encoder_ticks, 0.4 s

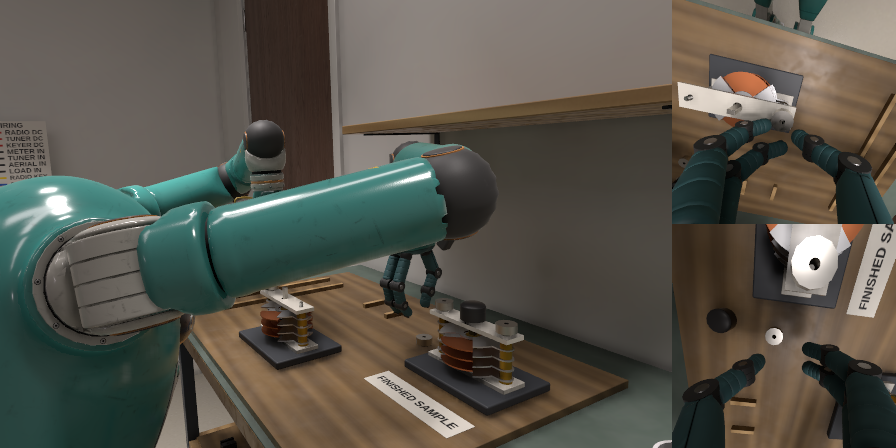R joints 120 55 -75 93 102 -93 -126, 529 -103 89, 0 1 -100, -98 -18 0, 40, tips 0 -29 145, 12 28 147, -12 27 146. L joints 114 57 -52 127 -70 104 -158, 355 86 137, 1 -1 -100, -21 98 -1, 12, tips 0 17 145, 12 -22 147, -12 -3 141. Torso joints 381. Base. Camera 40 -736 346, 47 87 -15, 87 -48 -4
3415,2677,1191,3107,3206,989,619,40,0,-29,145,12,28,147,-12,27,146,3351,2691,1459,3491,1251,3231,248,12,0,17,145,12,-22,147,-12,-3,141,381,0,0,2048

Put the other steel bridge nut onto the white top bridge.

3383,2671,1183,3075,3176,1009,537,40,0,-29,145,12,27,147,-12,27,146,3360,2790,1461,3476,1291,3237,408,28,0,23,145,12,-23,147,-12,-22,147,382,0,0,2048
